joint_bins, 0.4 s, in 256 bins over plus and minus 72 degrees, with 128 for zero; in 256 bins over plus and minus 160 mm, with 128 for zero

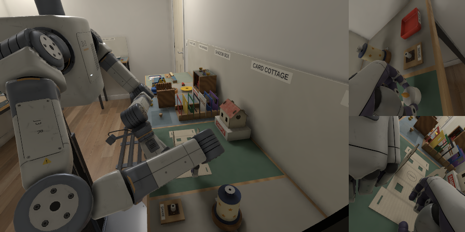R joints 21 50 -35 98 91 -69 -68, 446 -223 39, 0 8 -100, 4 100 8, 27, tips 16 18 106, 16 76 108, 6 43 75, -10 40 66, -21 39 60. L joints 39 -7 -87 95 12 -73 28, 330 -238 42, 17 8 -98, -43 90 0, 17, tips 15 -25 124, 15 -69 125, 6 -43 71, -10 -40 63, -21 -40 57. Torso joints 803. Base. Camera 336 -685 504, 11 88 -47, 99 -15 -5

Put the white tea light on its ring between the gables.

128 128 128 128 128 128 129 70 128 128 128 128 128 128 128 128 128 128 128 128 128 128 128 156 137 129 145 157 126 131 5 127 127 128 128 129 128 128 128 126 128 128 126 128 128 126 127 128 128 128
